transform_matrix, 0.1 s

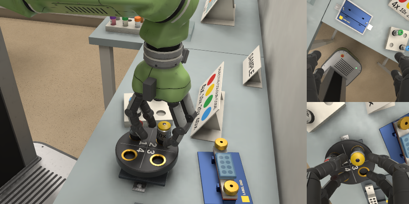R 626 -73 87, 0 -1 -100, 100 3 0, 34, tips 18 -25 147, 18 25 147, -18 24 146, -18 -24 146. L 326 199 222, 22 0 -98, 69 -71 15, 126, tips 18 74 147, 18 -74 147, -18 -74 147, -18 74 147. Camera 827 -467 481, -39 70 -60, 87 49 2
right matrix: -0.034 0.999 0.003 0.626 0.999 0.034 -0.005 -0.073 -0.006 0.003 -1.000 0.087; gripper: 0.034; thumb: 0.018 -0.025 0.147; index: 0.018 0.025 0.147; middle: -0.018 0.024 0.146; ring: -0.018 -0.024 0.146
left matrix: 0.694 0.687 0.215 0.326 0.703 -0.711 0.001 0.199 0.154 0.151 -0.977 0.222; gripper: 0.126; thumb: 0.018 0.074 0.147; index: 0.018 -0.074 0.147; middle: -0.018 -0.074 0.147; ring: -0.018 0.074 0.147

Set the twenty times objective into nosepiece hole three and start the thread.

right matrix: -0.060 0.998 0.002 0.622 0.998 0.060 -0.006 -0.067 -0.006 0.002 -1.000 0.100; gripper: 0.033; thumb: 0.018 -0.025 0.146; index: 0.018 0.024 0.146; ring: -0.018 -0.025 0.146
left matrix: 0.694 0.687 0.216 0.326 0.703 -0.711 0.001 0.199 0.155 0.151 -0.976 0.222
